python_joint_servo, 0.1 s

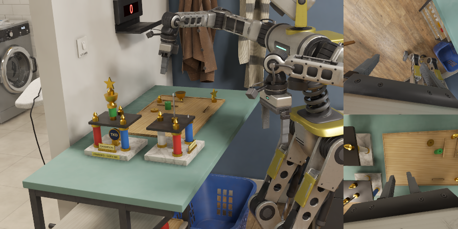R joints 109 70 -100 102 -91 91 57, 454 -378 257, 18 -8 -98, -43 -90 -1, 32. L joints 121 88 -111 128 97 -98 40, 308 350 229, 0 0 -100, 0 -100 0, 110. Torso joints 415. Base. Camera 937 1616 793, -23 -91 -34, -96 26 -5
right.servo_j([1.907, 1.225, -1.740, 1.780, -1.586, 1.581, 0.990])
right.gripper.move(0.032)
left.servo_j([2.118, 1.543, -1.933, 2.236, 1.699, -1.705, 0.700])
left.gripper.move(0.110)
torso.move(0.415)
base.move(0.000, 0.000, 0.000)

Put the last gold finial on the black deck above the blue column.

right.servo_j([1.894, 1.336, -1.729, 1.750, -1.643, 1.564, 0.874])
right.gripper.move(0.036)
